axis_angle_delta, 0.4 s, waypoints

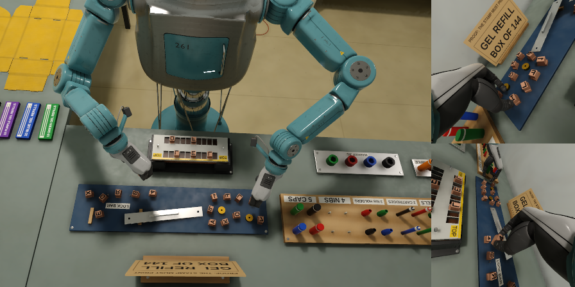R 507 -146 122, 1 0 -100, 63 77 0, 5, tips 15 32 124, 15 60 126, 7 45 63. L 551 206 56, 0 0 -100, -93 36 0, 14, tips 15 -26 125, 15 -67 126, 6 -44 74. Base. Camera 860 -15 1017, -46 9 -89, 0 100 10

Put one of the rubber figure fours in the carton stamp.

right position: -3.7 5.9 0.0; rotation: 0.02 0.01 1.00 40.8; gripper: 0.0; thumb: 0.1 0.8 -0.2; index: 0.2 -0.9 -0.3; middle: 0.0 0.0 0.0
left position: 0.0 0.0 0.0; gripper: 1.3; thumb: 0.1 0.1 0.0; index: 0.0 0.0 0.0; middle: 0.0 0.1 0.0
